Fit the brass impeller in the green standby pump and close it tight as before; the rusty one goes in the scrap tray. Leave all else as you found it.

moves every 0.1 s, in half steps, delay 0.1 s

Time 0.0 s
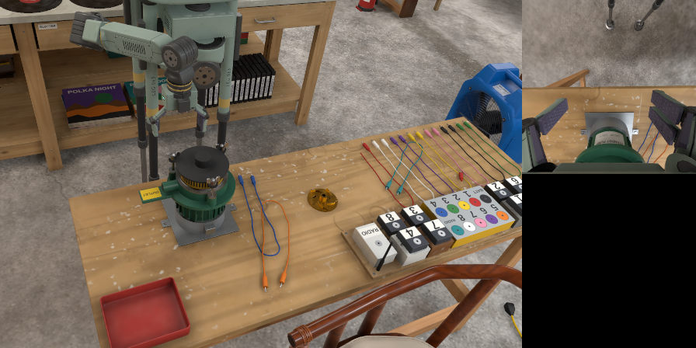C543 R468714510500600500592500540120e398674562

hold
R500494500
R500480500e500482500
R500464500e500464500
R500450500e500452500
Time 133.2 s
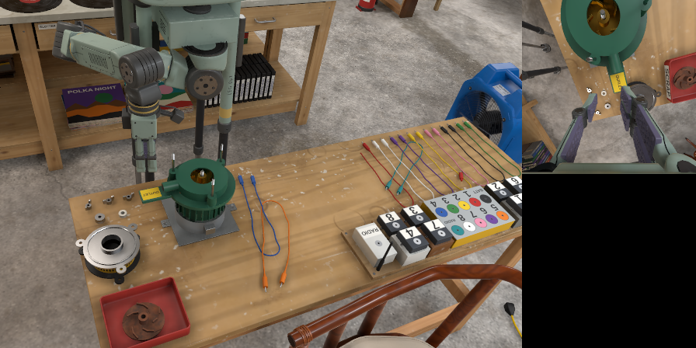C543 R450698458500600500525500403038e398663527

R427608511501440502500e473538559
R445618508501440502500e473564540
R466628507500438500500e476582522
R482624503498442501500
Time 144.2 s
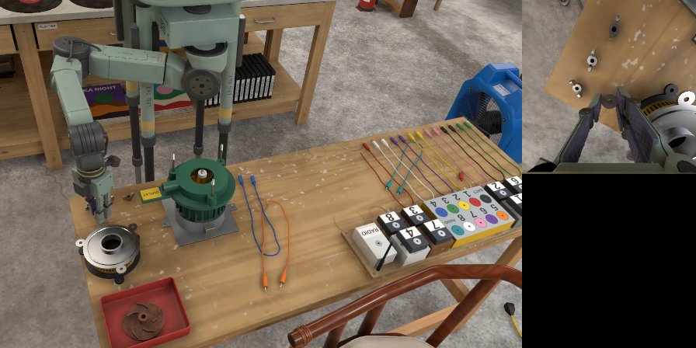C543 R423737453500600500586500449023e391680538

R502408499500488500500
R506400500500476500500
R520388503500462500500
R534388506500456500500
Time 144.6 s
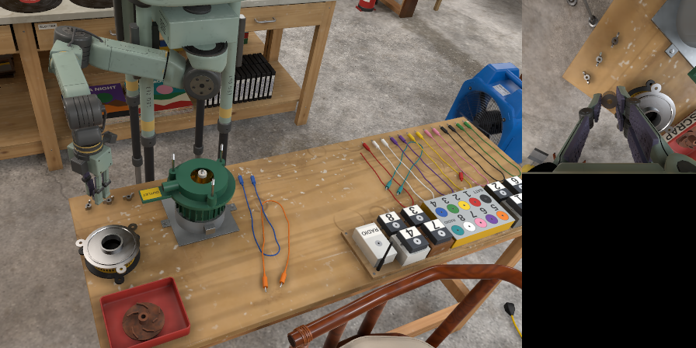C543 R425716454500600499593500463023e393671537

R557392510500452500500
R578402513502452499500
R596422517502452499500
R607440517502450499500
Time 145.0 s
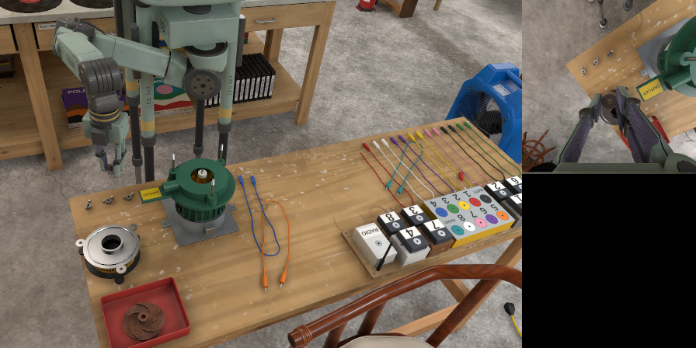C543 R437698456500600500600500491023e396664533

R615458520500452500500e525472452
R619468521500452500500e528472449
R621472520500452500500e533474440
R621474520501452497500e538478432
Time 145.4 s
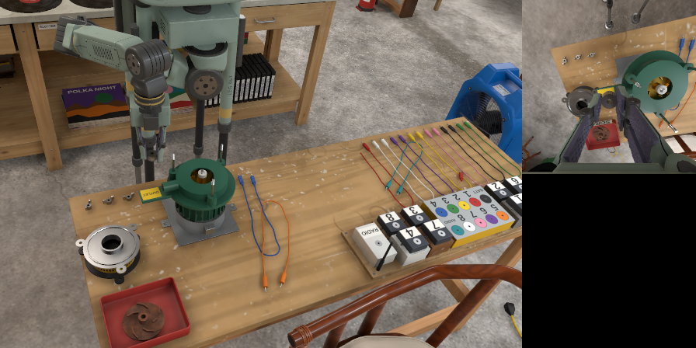C543 R464688461499600499595501530023e403656520

R624478521501452497500e543488422
R615492520501456497500e546500418
R585526515500464500500
R543560507500476500500
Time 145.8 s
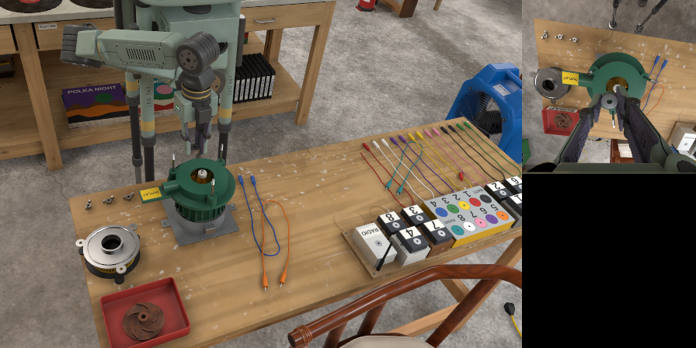C543 R487687465499600500582501558023e411655505

R513572501
R502564499
R500540500499500498500
hold
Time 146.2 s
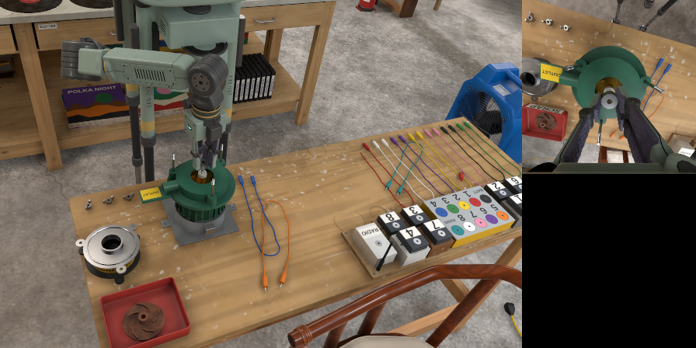C543 R488700465500600500579500562023e410662503

hold
hold
R499502498500482500500e499504498
R497504499500464500500
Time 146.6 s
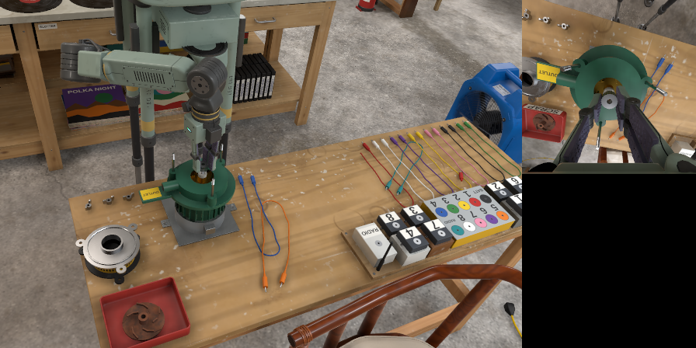C543 R488700465500600500578500563023e410663503

R498512501500464500500
R500516500500474500500
R500512500
R500504500501496502500
